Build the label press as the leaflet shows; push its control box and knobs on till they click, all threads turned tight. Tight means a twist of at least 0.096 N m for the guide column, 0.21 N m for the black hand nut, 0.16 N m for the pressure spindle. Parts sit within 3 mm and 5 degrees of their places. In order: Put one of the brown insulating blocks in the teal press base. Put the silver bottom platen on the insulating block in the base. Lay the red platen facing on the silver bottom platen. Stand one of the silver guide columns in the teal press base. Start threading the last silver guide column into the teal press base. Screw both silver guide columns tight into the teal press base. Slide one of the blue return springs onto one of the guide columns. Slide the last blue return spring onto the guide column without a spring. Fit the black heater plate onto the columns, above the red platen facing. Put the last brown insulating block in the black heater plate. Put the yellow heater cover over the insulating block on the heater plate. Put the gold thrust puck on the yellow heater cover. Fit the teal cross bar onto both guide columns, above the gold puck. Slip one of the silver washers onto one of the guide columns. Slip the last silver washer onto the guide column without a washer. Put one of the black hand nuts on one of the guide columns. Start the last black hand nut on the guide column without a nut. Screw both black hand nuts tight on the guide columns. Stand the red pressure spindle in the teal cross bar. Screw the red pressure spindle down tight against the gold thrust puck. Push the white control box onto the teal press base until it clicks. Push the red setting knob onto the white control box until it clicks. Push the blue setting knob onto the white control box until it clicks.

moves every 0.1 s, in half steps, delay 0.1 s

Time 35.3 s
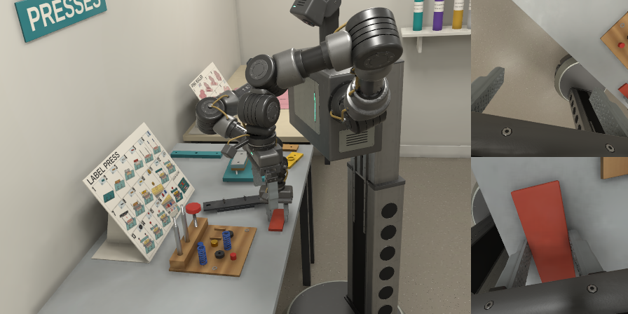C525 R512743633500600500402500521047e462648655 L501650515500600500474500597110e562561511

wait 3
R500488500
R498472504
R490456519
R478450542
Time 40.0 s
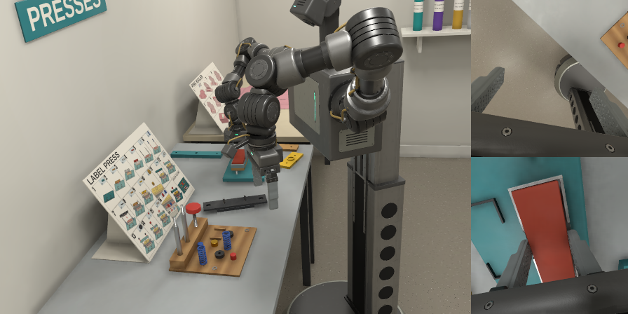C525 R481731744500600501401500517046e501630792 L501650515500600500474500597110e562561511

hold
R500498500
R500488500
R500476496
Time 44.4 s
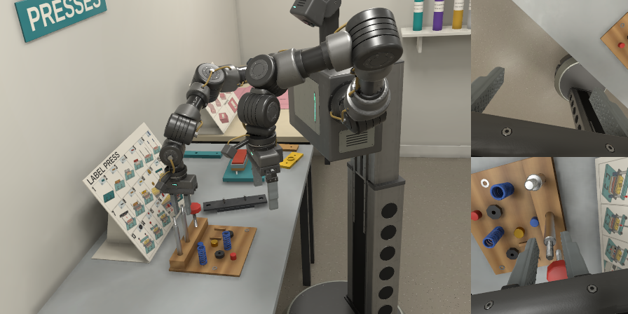C525 R436708598500600500403500524029e463617650 L501650515500600500474500597110e562561511

R500536502e500516498
R500522500e502510496
R502510500e502504498
Re498504498 Le502504502
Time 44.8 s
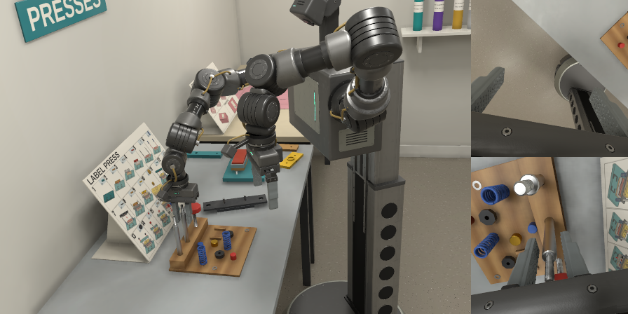C525 R436715598500600499403500524029e463621650 L501650515500600500474500597110e562561511

hold
R500502502
R498496502
hold
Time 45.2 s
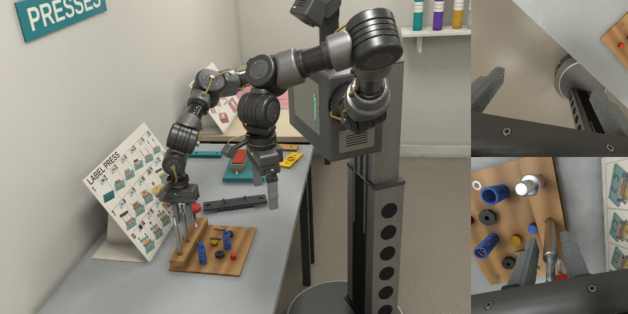C525 R436715598500600499403500524029e463622650 L501650515500600500475500597110e562561511

R500500500500500500471
R500500500
hold
hold
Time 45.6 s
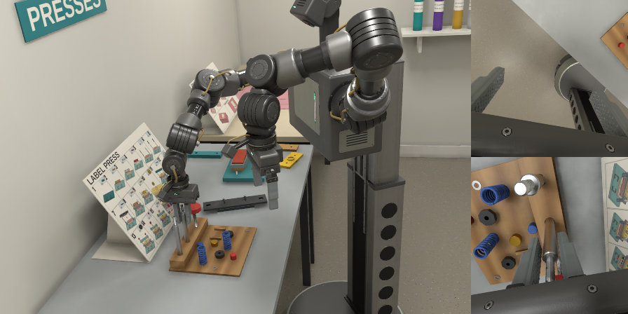C525 R436715598500600499403500524016e463622650 L501650515500600500475500597110e562561511

hold
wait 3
R500488500
R500474500
R500452500
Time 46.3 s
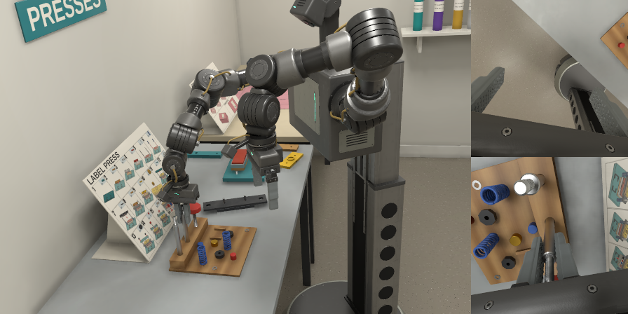C525 R436715598500600499403500524015e463621650 L501650515500600500474500597110e562561511

R500436504
R488428521
R472430540
R456450570
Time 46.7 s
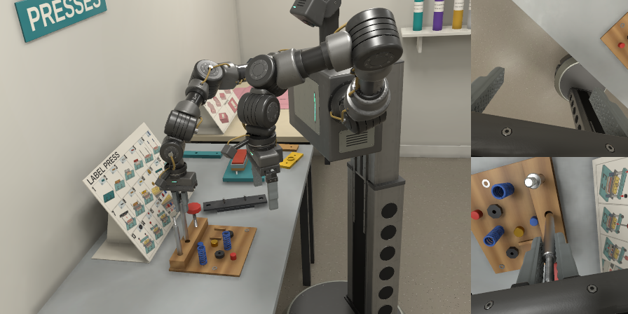C525 R435703599499600499403500524015e462613653 L501650515500600500474500597110e562561511

R450472596
R462484613e459466601
R482486617
R499486606
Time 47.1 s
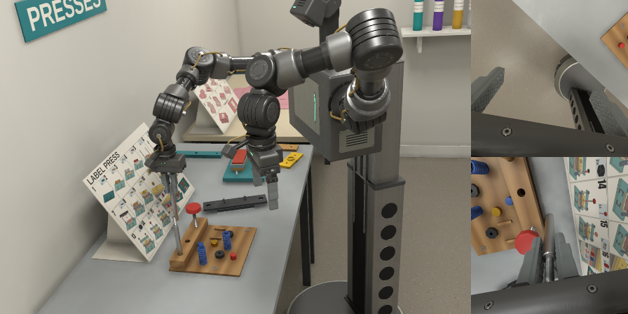C525 R426696618500600499403500524015e454605670 L501650515500600500474500597110e562561511

R504488589
R503492562
R501496538
R501496516
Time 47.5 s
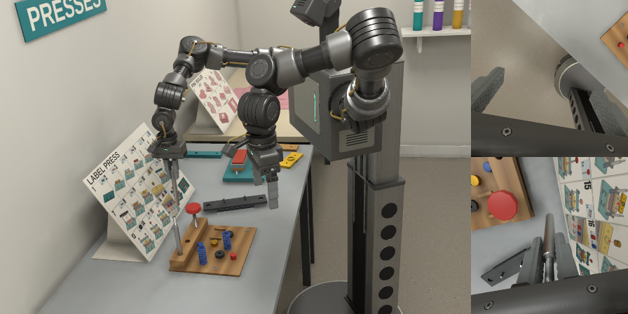C525 R426694636499600499403500524015e450602690 L501650516500600500474500597110e562561511

R502498504
hold
hold
B496500500
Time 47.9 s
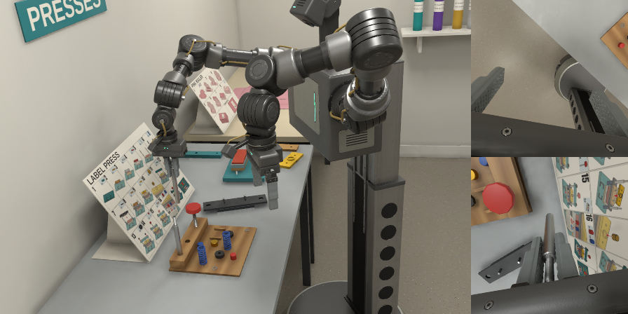C525 R426694639500600499403500524015e449601692 L501650515500600500474500597110e562561511

B485500500
B471500500
B457500501
B447500501
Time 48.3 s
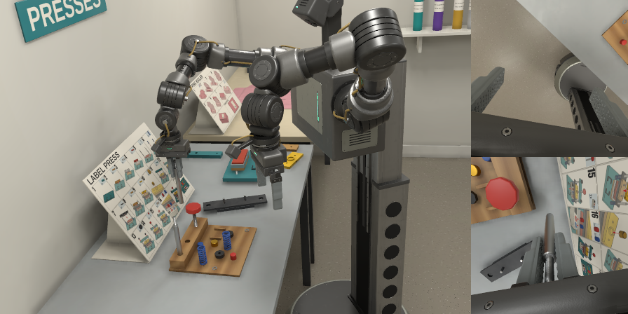C525 R430695640500600500403501524015e455601693 L505650516501600500474500597110e568561513

B442500501
B443500501
B450500501
B461500501
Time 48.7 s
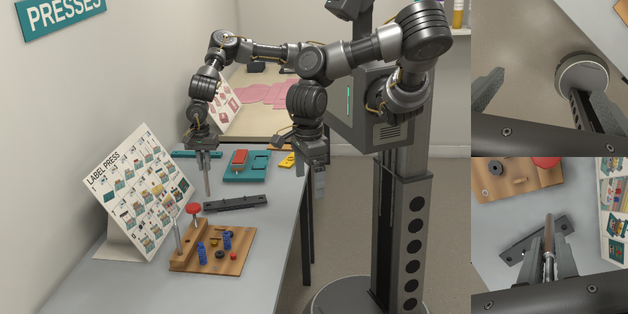C525 R456693646499600499403499524015e478601699 L532649523500600500474500597110e592561519

B473500500
hold
B498500493
B501500482
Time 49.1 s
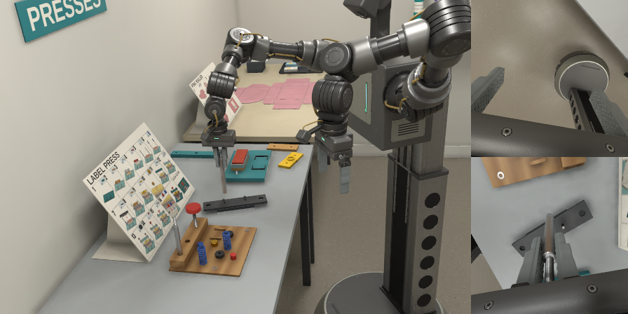C525 R467693649499600499403499524015e490601702 L543649526500600500474500597110e604561522

B500500468
R499498506 L499498506 B500500457
B500500446
R503496506 B500500437
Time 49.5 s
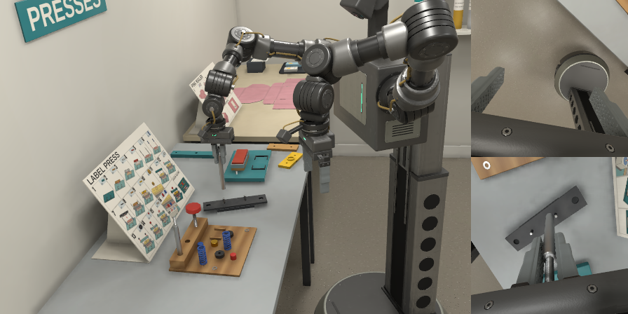C525 R466694661500600500405500532015e494601712 L531650532500600500482500598110e592561523

L498500502 B500500431
L496500500 B500500426
B500500424
R502498502500502500500 L502498502 B500500423
